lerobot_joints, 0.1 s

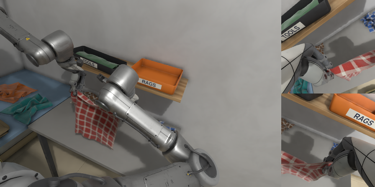R joints 52 46 -37 141 58 -113 95, 516 -133 291, -15 19 -97, 97 -15 -18, 0, tips 17 43 135, 27 54 136, 6 52 136, -11 52 131. L joints 106 58 -90 135 84 -77 105, 508 92 317, -30 0 -95, -95 -11 30, 0, tips 18 -45 133, 26 -59 135, 6 -59 136, -11 -53 132. Torso joints 761. Base. Camera 62 -352 752, 78 25 -57, 38 -91 13
{"right_j1.pos": 52.1, "right_j2.pos": 46.3, "right_j3.pos": -36.6, "right_j4.pos": 141.3, "right_j5.pos": 58.4, "right_j6.pos": -113.1, "right_j7.pos": 94.5, "right_grip.pos": 0, "right_thumb_x.pos": 17.3, "right_thumb_y.pos": 43.1, "right_thumb_z.pos": 134.5, "right_index_x.pos": 26.9, "right_index_y.pos": 54.4, "right_index_z.pos": 135.8, "right_middle_x.pos": 6.4, "right_middle_y.pos": 51.9, "right_middle_z.pos": 135.6, "right_ring_x.pos": -11.4, "right_ring_y.pos": 51.6, "right_ring_z.pos": 131.2, "left_j1.pos": 105.5, "left_j2.pos": 58.5, "left_j3.pos": -90.4, "left_j4.pos": 134.9, "left_j5.pos": 84.4, "left_j6.pos": -77.4, "left_j7.pos": 104.7, "left_grip.pos": 0, "left_thumb_x.pos": 17.7, "left_thumb_y.pos": -45.2, "left_thumb_z.pos": 133.2, "left_index_x.pos": 26.2, "left_index_y.pos": -58.7, "left_index_z.pos": 135.3, "left_middle_x.pos": 5.8, "left_middle_y.pos": -59.2, "left_middle_z.pos": 135.9, "left_ring_x.pos": -11.2, "left_ring_y.pos": -53.2, "left_ring_z.pos": 131.6, "t1.pos": 761.4, "forward.pos": 0.0, "left.pos": 0.0, "turn_left.pos": 0.0}

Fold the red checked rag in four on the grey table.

{"right_j1.pos": 56.7, "right_j2.pos": 49.2, "right_j3.pos": -39.5, "right_j4.pos": 139.5, "right_j5.pos": 66.4, "right_j6.pos": -111.1, "right_j7.pos": 92.7, "right_grip.pos": 0, "right_thumb_x.pos": 19.9, "right_thumb_y.pos": 65.3, "right_thumb_z.pos": 125.6, "right_index_x.pos": 21.8, "right_index_y.pos": 40.6, "right_index_z.pos": 129.8, "right_middle_x.pos": 5.7, "right_middle_y.pos": 44.1, "right_middle_z.pos": 131.4, "right_ring_x.pos": -11.4, "right_ring_y.pos": 52.3, "right_ring_z.pos": 131.2, "left_j1.pos": 103.8, "left_j2.pos": 59.5, "left_j3.pos": -90.5, "left_j4.pos": 135.5, "left_j5.pos": 83.5, "left_j6.pos": -75.3, "left_j7.pos": 102.0, "left_grip.pos": 0, "left_thumb_x.pos": 19.7, "left_thumb_y.pos": -63.9, "left_thumb_z.pos": 125.2, "left_index_x.pos": 22.7, "left_index_y.pos": -47.0, "left_index_z.pos": 130.3, "left_middle_x.pos": 5.7, "left_middle_y.pos": -52.2, "left_middle_z.pos": 132.6, "left_ring_x.pos": -11.3, "left_ring_y.pos": -53.0, "left_ring_z.pos": 131.6, "t1.pos": 761.7, "forward.pos": 0.0, "left.pos": 0.0, "turn_left.pos": 0.0}
